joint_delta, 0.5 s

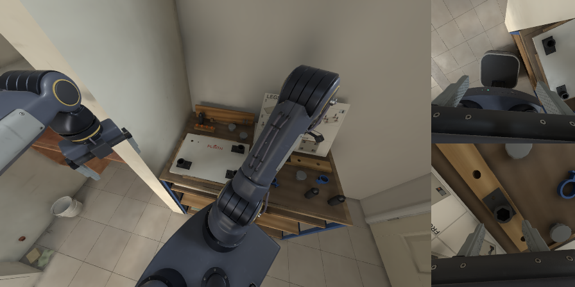R joints 83 15 -10 95 4 50 -93, 59 -637 125, 0 0 -100, 0 100 0, 60. L joints -44 25 0 80 -14 89 47, 377 -15 366, 0 0 -100, 0 -100 0, 110. Torso joints 580. Base. Head -46 52. Camera 23 -57 727, 42 -44 -79, -73 -69 0

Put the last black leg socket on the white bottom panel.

R502528502508507464495500 B500500500 E500500
